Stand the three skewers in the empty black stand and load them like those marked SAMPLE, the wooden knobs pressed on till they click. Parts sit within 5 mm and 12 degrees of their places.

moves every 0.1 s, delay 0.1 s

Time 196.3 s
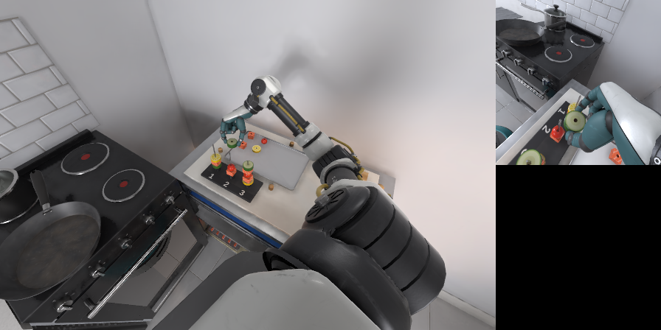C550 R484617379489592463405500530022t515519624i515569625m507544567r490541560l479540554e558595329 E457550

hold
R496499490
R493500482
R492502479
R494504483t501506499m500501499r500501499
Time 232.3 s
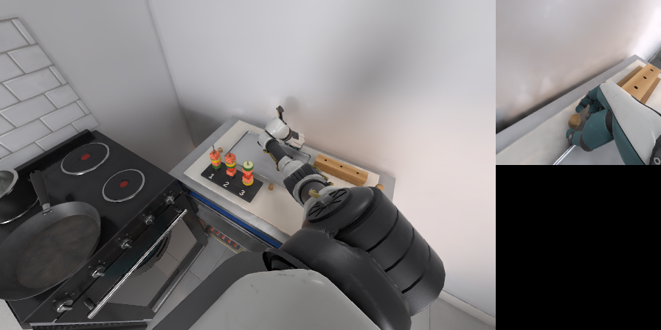C550 R556662423502592539600500496020t515522624i515571625m506543574r490540566l478539560e539608324 E457550

hold
Rt500505500i500496500
Rt500504500i500497500
Rt500504500i500497500
Rt500504500i500496500
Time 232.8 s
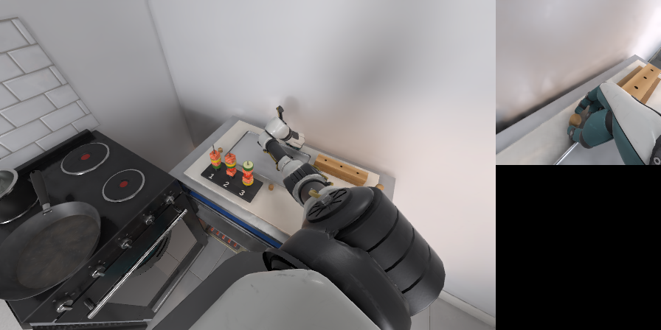C550 R556662423502592539600500496012t515528624i516567625m506543574r490540566l478539560e538608325 E457550

Rt500504500
Rt500504500i500496500
Rt500503499i500497499r500500499
Rt500507498i500493498m500500497r500500497l501500497
Ri501493498
Rt500509498i501492498m500500497r500500497
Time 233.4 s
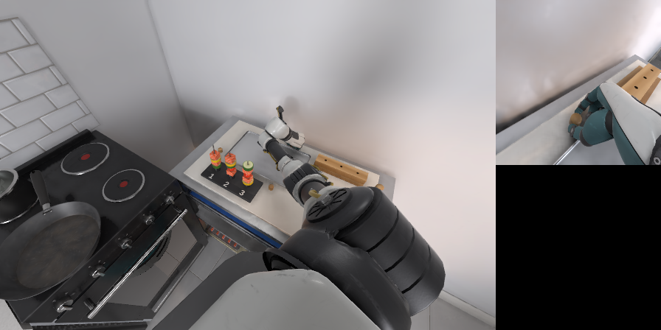C550 R556662423502592539600500496007t515532624i515565625m506543572r490540564l479539558e538608325 E457550

Rm500500497r500500497l501500497
Rt501508498m500500497r500500497
Rm500500497r500500497
Rm500500497r500500497l500500498
R499493498
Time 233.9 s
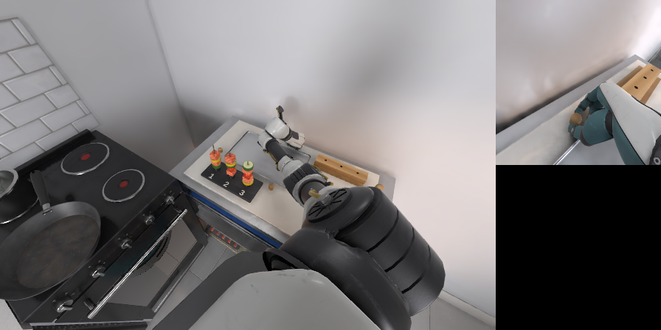C550 R556662423502592539600500496007t515532624i515564625m507544568r491540560l479539554e538608325 E457550

R498483497m500500497r500501498l500501498
R494473493500498500500
R486467486500494500500
R476467477499490500500m500501498r499501499l500501499
R467467470499487500500
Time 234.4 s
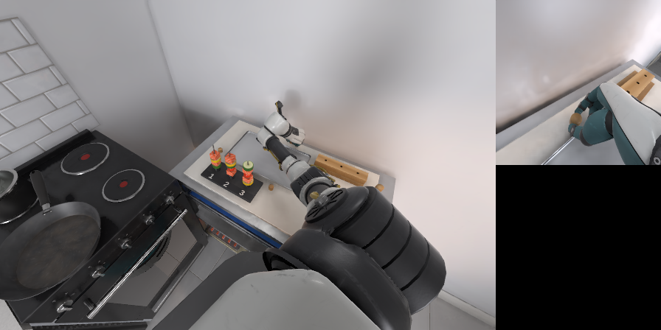C550 R552653420500592539600500500007t515532624i515564625m507544564r491541558l479540552e544609322 E457550

R461467465499485500500
R458469463499483500500r500501499l500501499
R457470462499483500500
R456471463498482500500
R455471463498482500500
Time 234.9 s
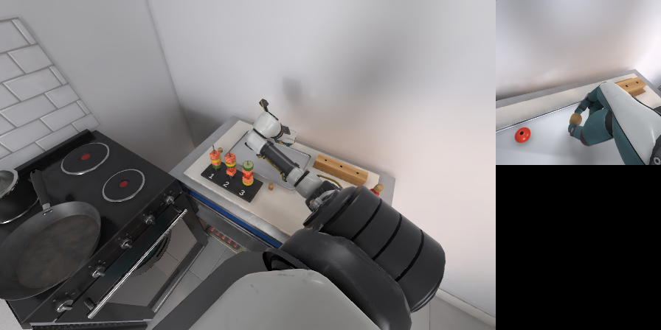C550 R534639404491592537597500525007t515532624i515564625m507545563r490542556l478542551e553613313 E457550

R455472463499482500500
R455472462499482500500
R455473462499482500500
R454473463499482500500
R453475463500482500500
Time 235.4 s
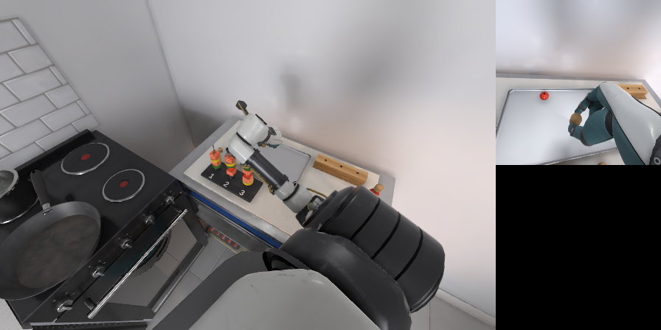C550 R513627387481593531585500552007t515532624i515564625m507545563r490542556l478542551e547620305 E457550

R452477464501481500500
R451481464501480501500
R456485469501481502500
R465489476501484502500
R478492484501489501500
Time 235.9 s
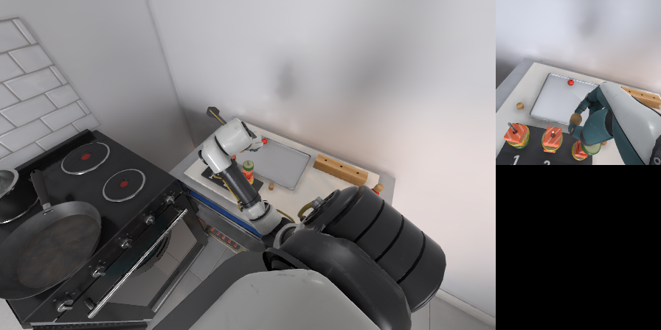C550 R492618372472592525566500575007t515532624i515564625m507545563r490542556l478542551e522628293 E457550

R489496492
hold
hold
hold
hold
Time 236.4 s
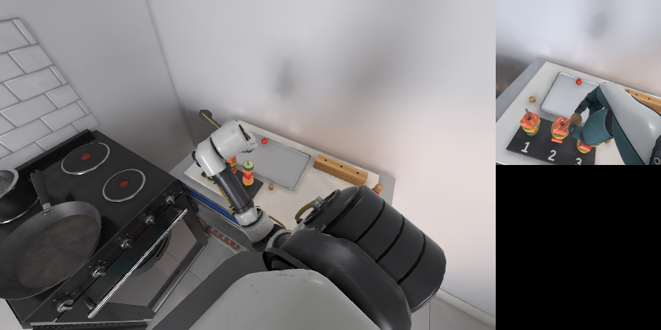C550 R487617369469592524561500579007t515532624i515564625m507545563r490542556l478542551e516629288 E457550

R498499498
hold
R498500499
hold
hold
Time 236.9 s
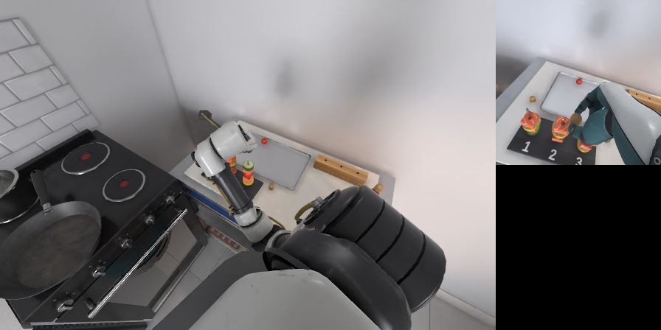C550 R487617369469592524561500579007t515532624i515564625m507545563r490542556l478542551e515629288 E457550

hold
R492498504
R486499508
R485502509
R490505506
R495507502
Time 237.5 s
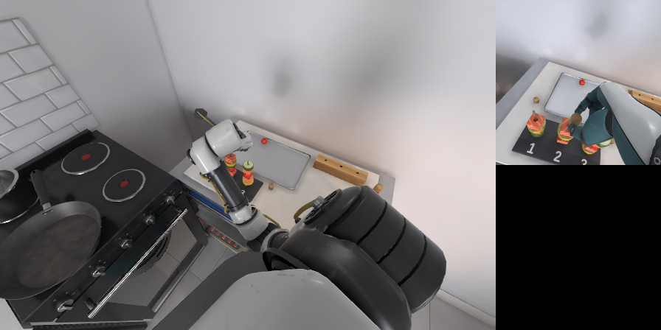C550 R483617371469592524561500579007t515532624i515564625m507545563r490542556l478542551e512628289 E457550

R498507500
R500508499
R500507499
hold
Rt499508498r500501499
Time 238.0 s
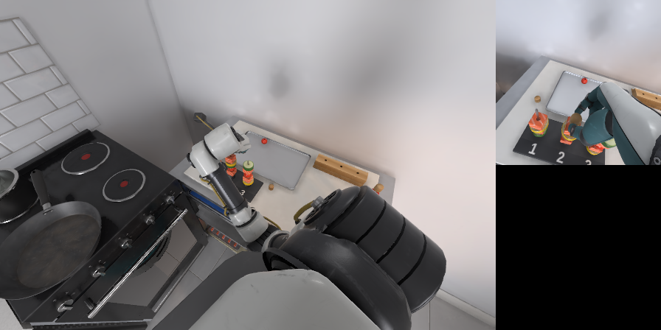C550 R482621372469592524561500579007t515532624i515564625m507545563r490542556l478542551e513628287 E457550

hold
hold
hold
hold
Rt502508498
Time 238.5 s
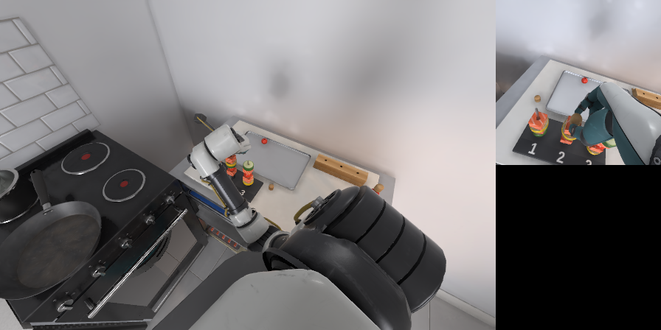C550 R482622372469592524561500579007t514532624i515564625m507545563r490543555l478542551e513628287 E457550

hold
hold
R500497499t500504499i500496499
R500496499t499500500i500500501
R500494499t499498500i500502500
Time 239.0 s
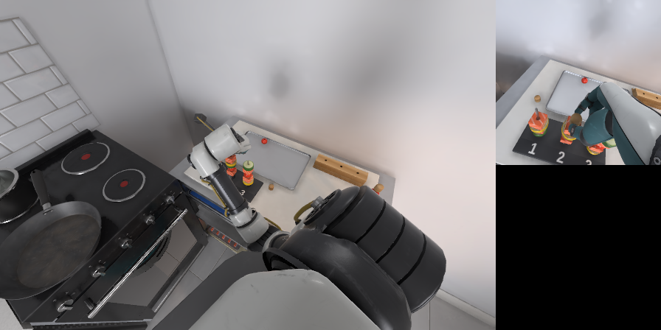C550 R482622372469592524561500579008t515532624i515564625m507545563r490543555l478542551e513628287 E457550

R500493499t499496500i500504500
R502485501500498500500t500487499i500510499m500500502r500499502l500499501
R505478505500496500500t501479500i500518500m500499506r500498506l501497503
R511477512500493500500t501483500i500514500r500499504l500499504
R517482520500491500500m500500506r500499503l500499503
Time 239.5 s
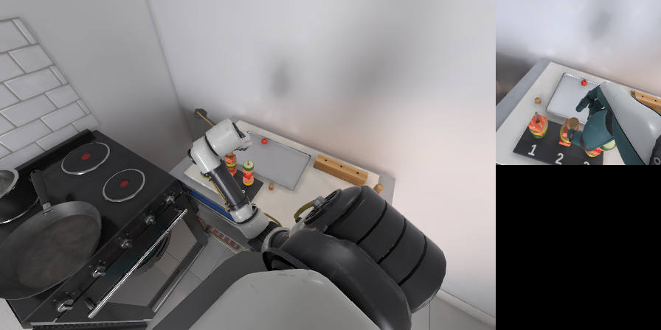C550 R484617373469592523559500581026t514519624i515576625m507544565r490541558l478541552e514627291 E457550

R523492527500489500500m500500506r500499505l500499505
R526502532500488500500
R527513536500487500500r500500504l501500504
R528522539500486500500
R527529541500486500500
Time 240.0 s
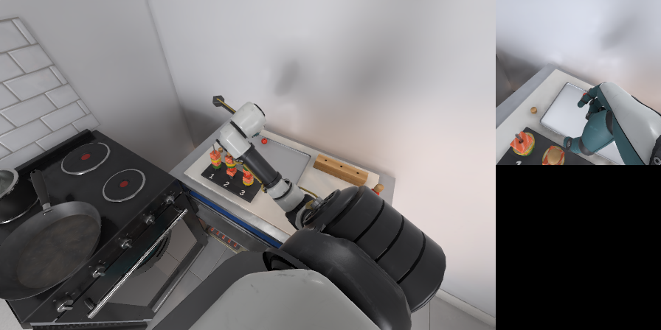C550 R493615386466592517544500590039t514509624i515584625m507544574r490540565l479539559e544619308 E457550

R527532542500486501500
R527534543501486501500
R528535542501486501500
R529535542501486500500
R528534540501486500500
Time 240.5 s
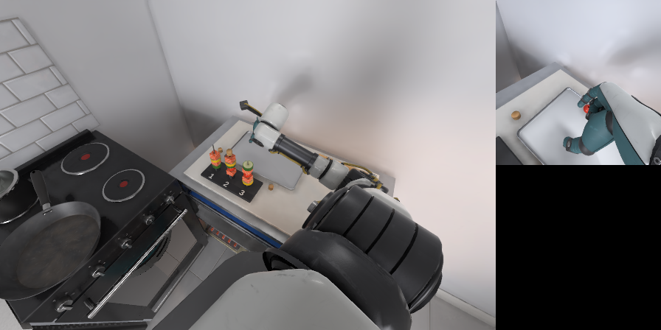C550 R506631405462592508523501597039t515509624i515584625m507544574r490540566l479539560e571601315 E457550

R525531537501487500500
R523528533501488501500
R519525529501490501500
R517523525501491500500
R513517519501494499500
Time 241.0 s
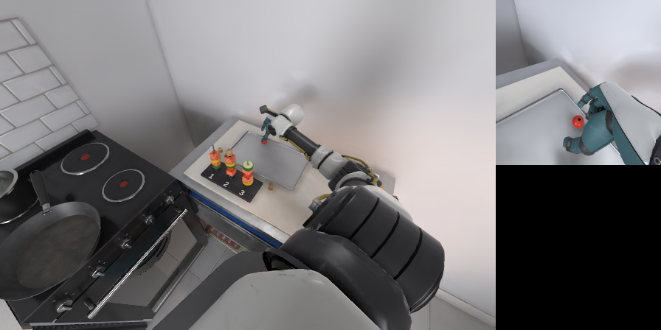C550 R518645421461592500502501600039t515509624i515584625m507544574r490540566l479539560e566599320 E457550

R509511513501495499500
R505505506
hold
hold
hold
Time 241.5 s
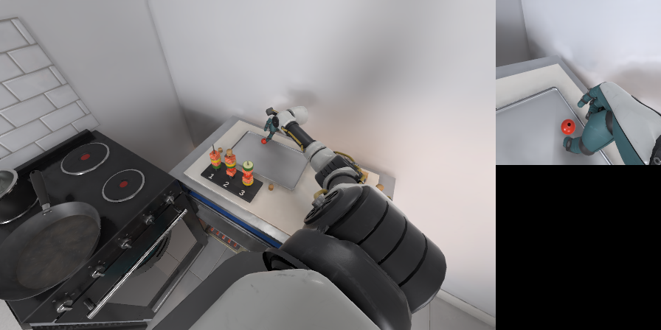C550 R523651427461592498495500600039t515509624i515584625m507544574r490540566l479539560e559600324 E457550

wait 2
R496505498t500505500i500495500
R494512497
R493518497i500495500
R494518498500501501500t500503500i500495500
R496517498t500503500i500495500
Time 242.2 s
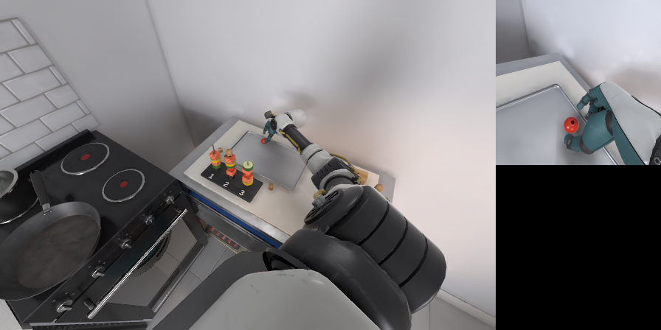C550 R521655427461592498495500600032t515514624i515579625m507544574r490540566l479539560e557602324 E457550

R498513498t501504500i500495500
R500507498t501504500i500495500
Rt500504500i500495500
Rt500504500i500495500
Rt500504500i500495500
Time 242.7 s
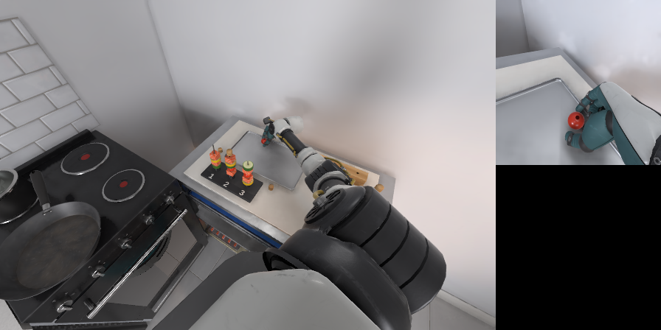C550 R520661427460592498496500600023t515519624i515571625m507544574r490540566l479539560e553604324 E457550

Rt500505500i500495500
Rt500505500i500495500
Rt500505500i500495500
Rt500503499i500496499
Rt500504499i501495498m500500497r500500497l500500498
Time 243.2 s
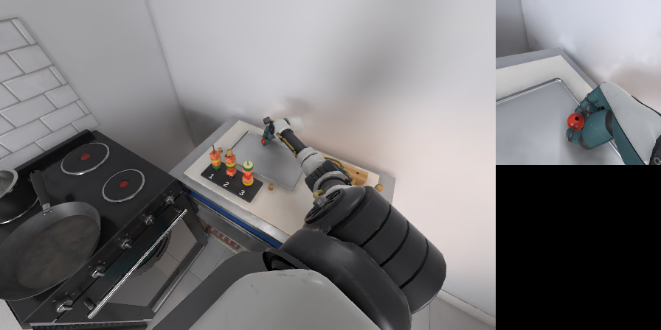C550 R520661427460592498496500600016t515524625i515566626m507544574r490540566l479539560e553604324 E457550

R499493498t500508498i501492498
R498483498500499499500m500500497r500500497l500500497
R492471493500497499500m500500497r500500497
R482463485500494500500t501507499m500500497l500500498
R472461475500492500500m500500497r499501498l500501498
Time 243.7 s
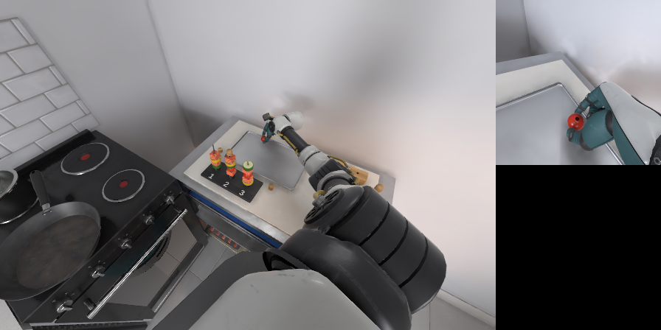C550 R519654426461592498494500600015t515524624i515565626m507544569r491540561l479539556e556603323 E457550

R464461469500489500500
R460464466500488500500r500501498l500501498
R457466465499487500500
R456467465499486500500
R456468465499486500500
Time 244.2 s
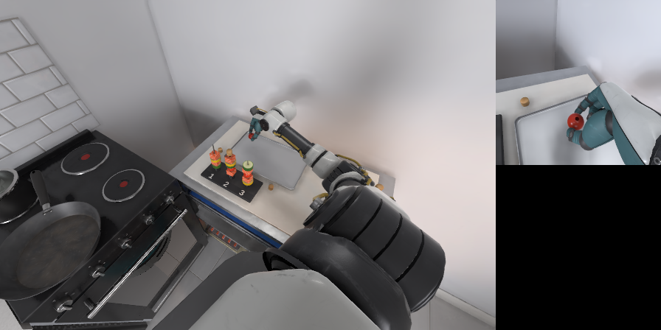C550 R502638412463592491477500597015t515524624i515564626m507544567r490541559l478541554e564601321 E457550

R456468465500486501500
R457468464500487500500
R457468464500487500500
R457468464499487500500
R461471468499488500500
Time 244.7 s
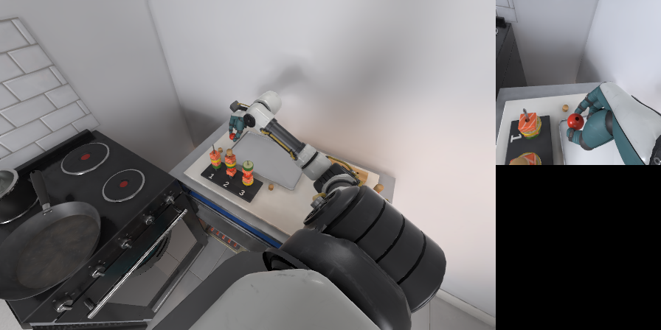C550 R482624396466592483457500590015t515524624i515564626m507544567r490541559l478541553e559604321 E457550

R469477475500490500500
R479484484500493500500
R490492492
hold
hold
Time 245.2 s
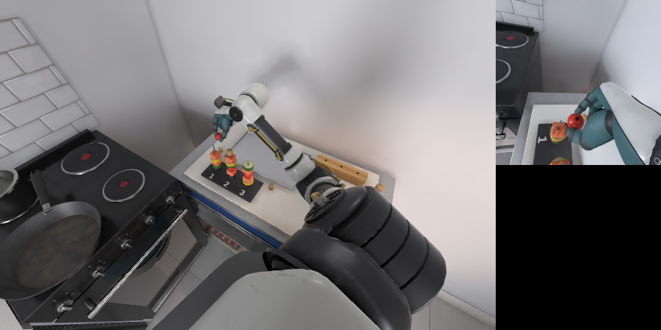C550 R471616387468592479446500584015t515524624i515564626m507544567r490541559l478541553e548608322 E457550

hold
hold
R491499493
R484500489
R481503488
R486505491
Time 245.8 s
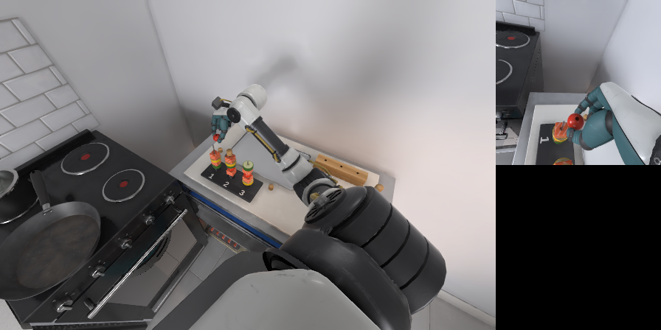C550 R469617385468592479446501584015t515524624i515564626m507544567r490541559l478541553e544610321 E457550

R492507495
R498508497
R500509499
R500511499
R500517499
